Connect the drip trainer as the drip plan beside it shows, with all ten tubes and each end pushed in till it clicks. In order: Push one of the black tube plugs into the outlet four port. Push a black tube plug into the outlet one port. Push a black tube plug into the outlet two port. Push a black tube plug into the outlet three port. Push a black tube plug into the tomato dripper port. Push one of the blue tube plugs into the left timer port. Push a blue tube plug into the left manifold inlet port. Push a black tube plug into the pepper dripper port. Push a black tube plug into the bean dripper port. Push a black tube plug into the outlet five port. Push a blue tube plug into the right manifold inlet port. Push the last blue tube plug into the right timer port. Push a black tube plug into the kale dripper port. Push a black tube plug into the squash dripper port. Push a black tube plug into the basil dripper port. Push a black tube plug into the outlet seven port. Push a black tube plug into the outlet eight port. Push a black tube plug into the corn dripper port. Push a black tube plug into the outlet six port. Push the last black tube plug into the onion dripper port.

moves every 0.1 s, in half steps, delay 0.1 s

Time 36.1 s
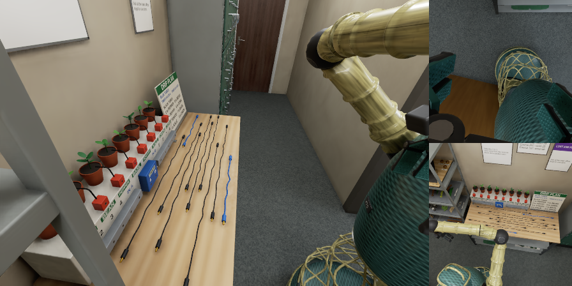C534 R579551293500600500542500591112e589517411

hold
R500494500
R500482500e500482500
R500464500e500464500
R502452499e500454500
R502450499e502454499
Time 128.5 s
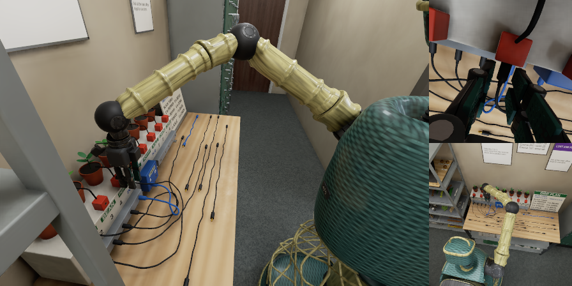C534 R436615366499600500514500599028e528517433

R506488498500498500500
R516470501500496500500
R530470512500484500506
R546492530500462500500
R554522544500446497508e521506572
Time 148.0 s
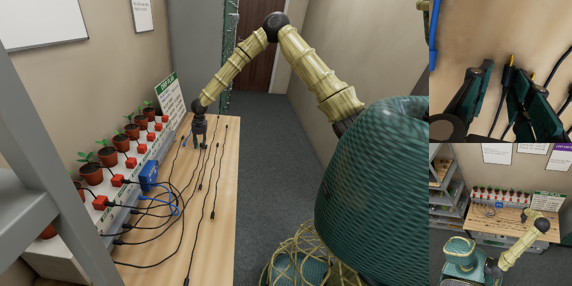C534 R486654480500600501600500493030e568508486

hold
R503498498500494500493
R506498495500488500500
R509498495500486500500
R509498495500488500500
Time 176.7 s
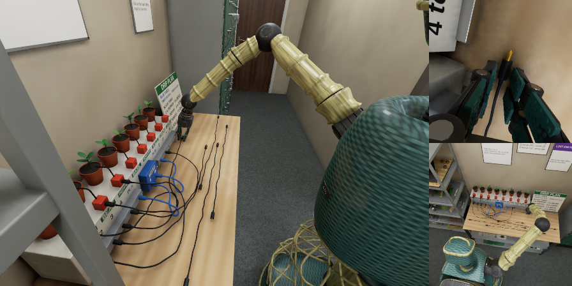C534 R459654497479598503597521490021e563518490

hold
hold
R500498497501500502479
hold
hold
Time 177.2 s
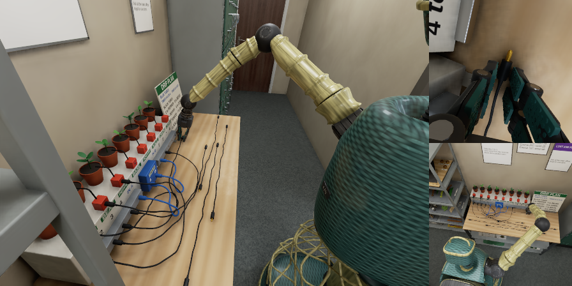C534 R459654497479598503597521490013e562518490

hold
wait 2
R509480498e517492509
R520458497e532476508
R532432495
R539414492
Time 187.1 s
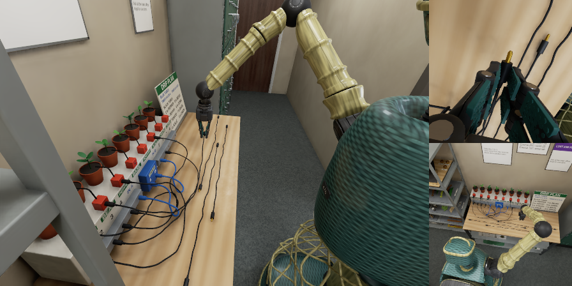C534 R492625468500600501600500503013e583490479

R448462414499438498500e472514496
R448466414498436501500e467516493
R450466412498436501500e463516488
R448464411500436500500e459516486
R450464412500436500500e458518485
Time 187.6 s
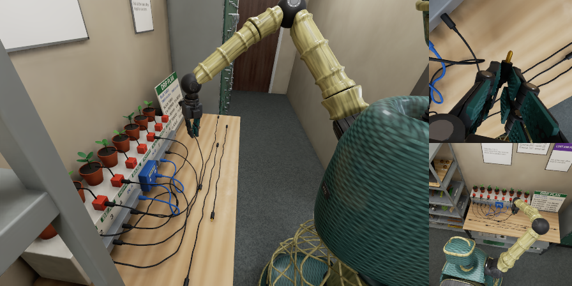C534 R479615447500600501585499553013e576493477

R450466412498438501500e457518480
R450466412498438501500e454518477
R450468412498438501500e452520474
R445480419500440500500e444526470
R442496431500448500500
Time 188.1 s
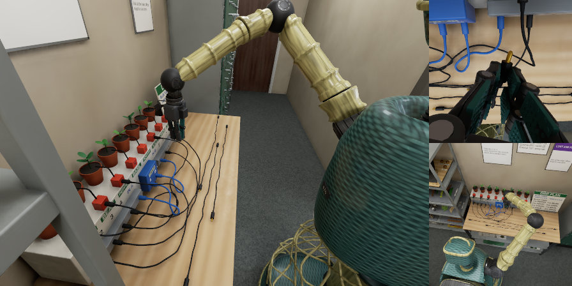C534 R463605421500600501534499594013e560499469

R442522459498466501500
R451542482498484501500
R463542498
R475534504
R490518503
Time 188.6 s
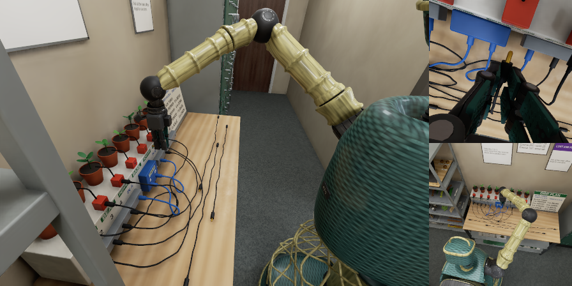C534 R451612413501600500513499599013e549506464

hold
R500498500
hold
hold
R494502495
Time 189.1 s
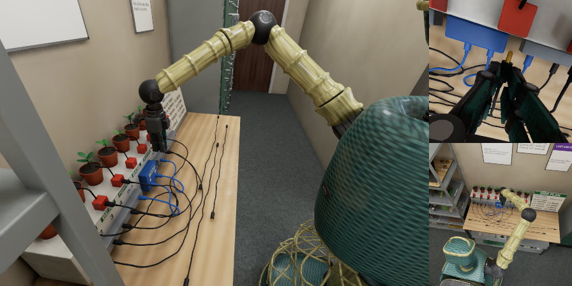C534 R449614414500600501513499599013e548508463

R487504493
R482504494e486514495
R482504496
R484502499
R486500501
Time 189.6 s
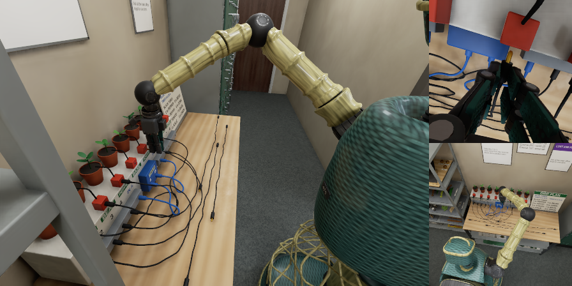C534 R446615413500600501513499599013e545510462

R483498501
R480498503
R474500502
R474500502
hold
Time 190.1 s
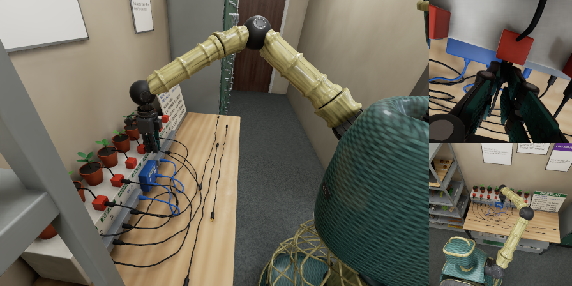C534 R442615413501600500513499599013e542512460

hold
R496502501
R503500500
R504500499
hold
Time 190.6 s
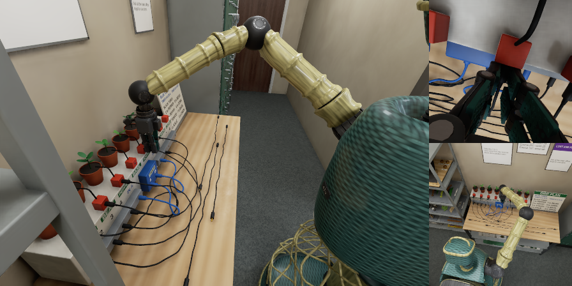C534 R441615413500600500513499599013e542512460

hold
R503500498500500500515
hold
hold
hold
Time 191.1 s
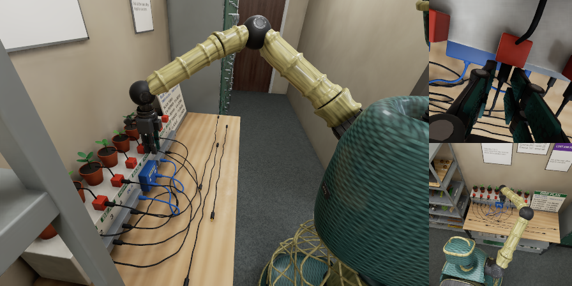C534 R442615413500600501513499599028e543511460

R504490499
R514470499500498500500e514490512
R530466497500484500504
R549482495500466500500
R561508493499452498507
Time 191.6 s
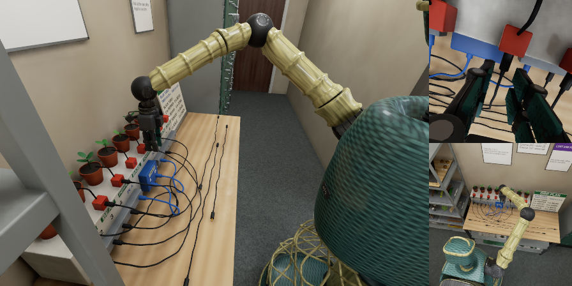C534 R445611413500600501508499600029e546509462

R565528492499444498500
R564538494500440500503e520516545
R564540494500438500500e518522546
R565540492499438498504e516522543
R565540492499440498500e515522539
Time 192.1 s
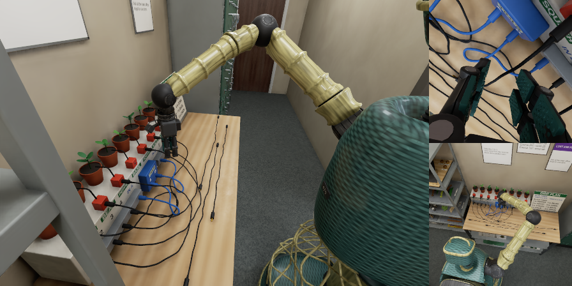C534 R464619411500600500452500588042e554512476

R565540492500440500504e514522537
R565540492500440500500e513524536
R564540494500440500504e513524533
R564540494500440497500e512524531
R561538493500442497503e509524528
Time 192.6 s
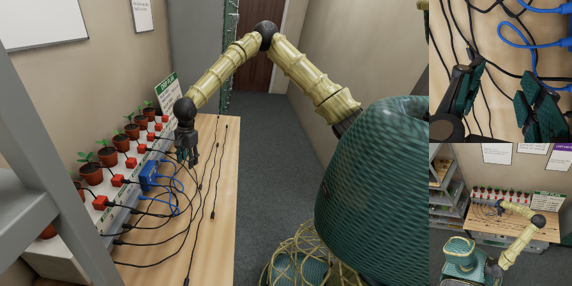C534 R481630409499600500412499547052e558518485

R555534493500448500500e510522525
R544532494500460500500
R526530498499476498500
R512522499499490498500
R504510499
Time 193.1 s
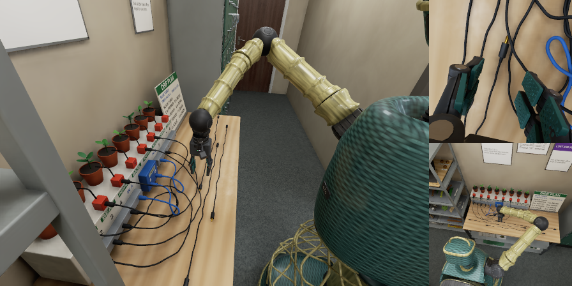C534 R492638408500600500401500513055e559522489

R502502499500500500500
hold
hold
R502512516500500500468
R505524536
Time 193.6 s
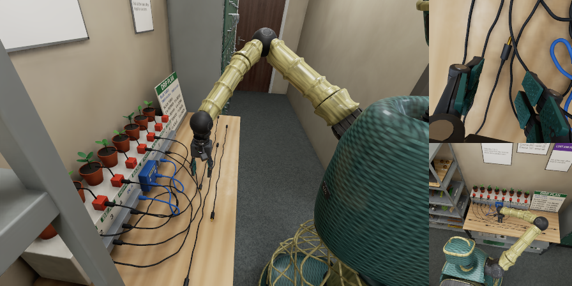C534 R493640408500600500401500511055e558523489

R507532548500502500500e518520529
R506536546e515526529
R505540532e505524519
R503542513e492520506
R501536494e481514492
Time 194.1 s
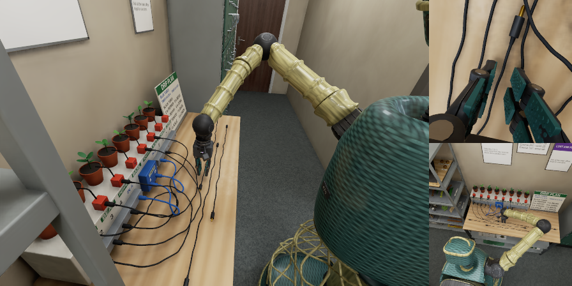C534 R494649418500600500401500512023e562528496

R498526481e475512484
R495512468
R495504461
R495500458
R495500461
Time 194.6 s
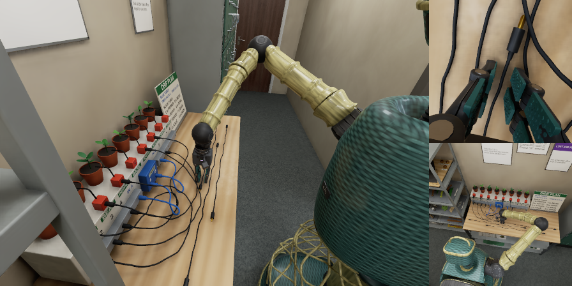C534 R494655413500600500401500512023e555530491

R495500464
R497500470e482500481
R498500481e491504492
hold
hold
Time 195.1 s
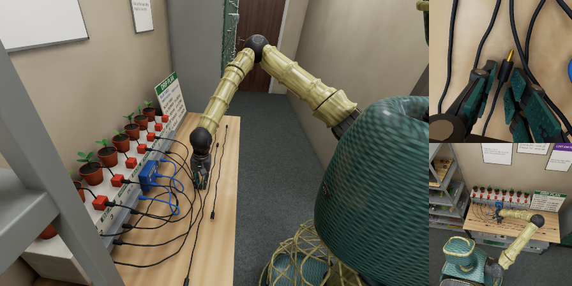C534 R492655404500600500401500512023e550529485

R500498500500500500477
hold
hold
hold
hold
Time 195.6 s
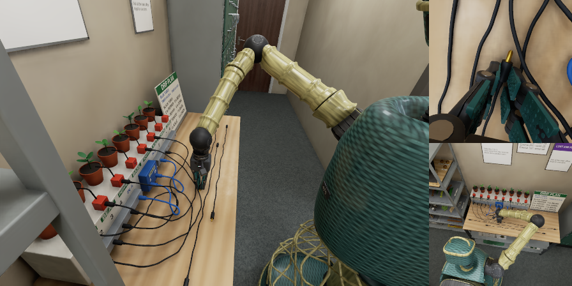C534 R492655404500600500401500512013e550529485

hold
R500476497
R499448498
R500416500e534466511
R499396498500504500500e540460512
R485390494500520500500e532452495
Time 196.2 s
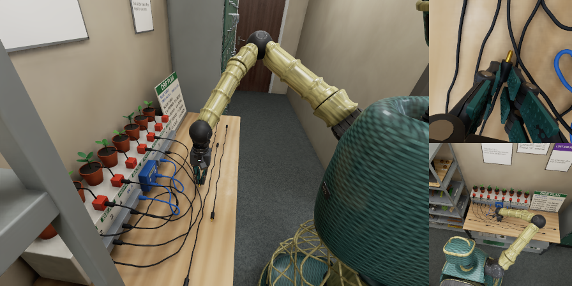C534 R492641404500600500401500513013e557522487

R469400486500538497500e517452479
R456430479500552497500e497460464
R449458476502562499500e482468454
R447474478500566500500e476472450
R447476478500566500500e478474449
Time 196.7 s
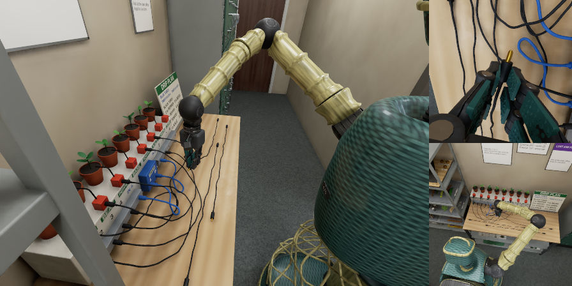C534 R482621400501600500416500554013e556511478

R446474476501566502500e478474446
R446474476501566502500e478474446
R447474478501566502500e480474445
R447476478500566500500e481478444
R447476478500566500500e481480444
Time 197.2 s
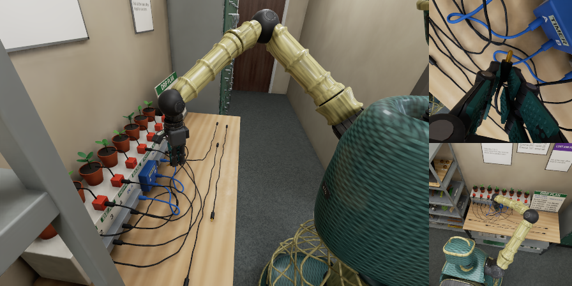C534 R467615394501600501463500593013e550505462

R446478479501564502500e480482445
R437490483501554502500
R429506490498540501500
R439516497498522501500
R458518502501508502500
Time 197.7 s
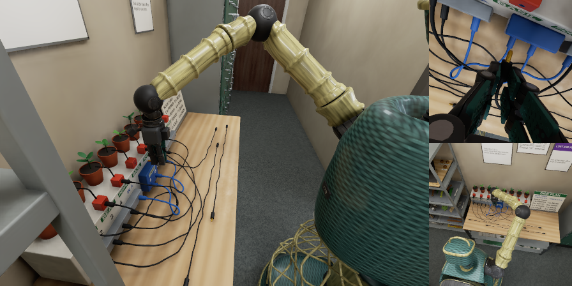C534 R450612390501600500512500599013e541506449

R481510502
R494502499
hold
hold
hold
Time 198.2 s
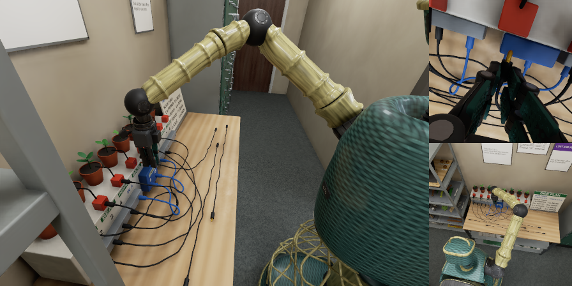C534 R446614390500600501513499599013e540507448

hold
R494502495
R485504491
R482504494e488516497
R483500498e490514500
R486500501498500501500
R484500502
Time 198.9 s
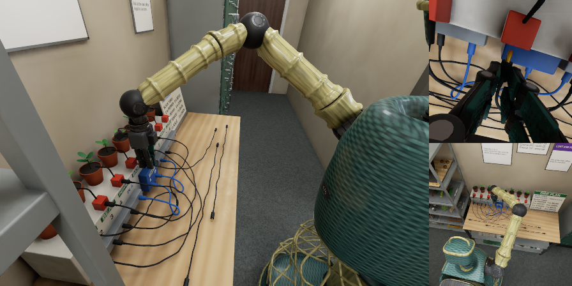C534 R443615389501600501513499599013e537510447

R481500502
R478500502
R476500501
R476500501
R478500502
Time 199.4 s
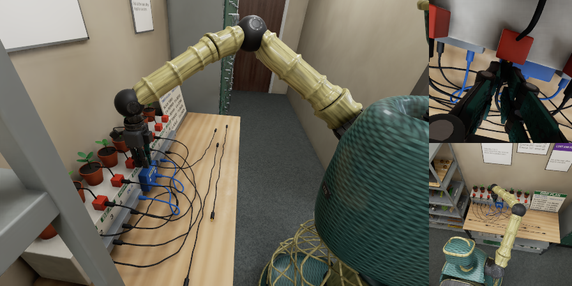C534 R439615390501600500513500599013e535512445

R486500501
R496500501
R503500500
R504500499
hold
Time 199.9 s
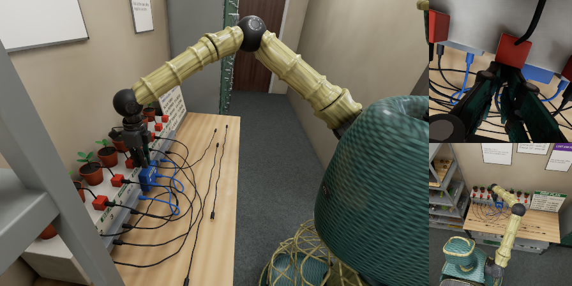C534 R438615390500600500513500599013e535511445

hold
R503500498500500500515
hold
hold
hold
